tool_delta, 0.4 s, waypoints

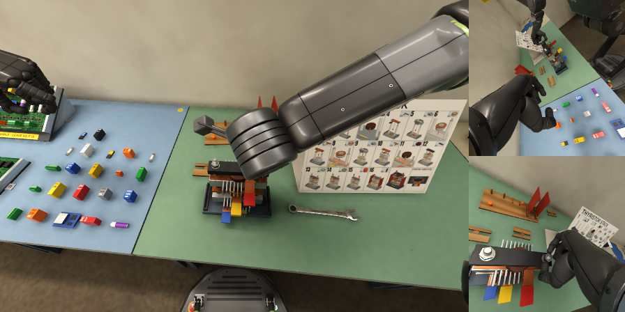R 68 365 250, 0 100 0, 47 0 88, 11, tips 18 28 106, 18 66 108, 7 44 74, -9 40 66, -22 39 60. L -400 247 302, 0 100 0, -100 0 0, 17, tips 17 -25 106, 17 -69 108, 6 -44 74, -10 -40 66, -21 -39 60. Base. Head 0 48. Camera 564, 0 79 62, 100 0 0

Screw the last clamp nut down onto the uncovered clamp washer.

R501502499499499406493t500505500i500495500m500500500r500500500l501500500 L500500500500500500501t500500501i500500500m500500500r500500500l500500500 B500500500 E501500
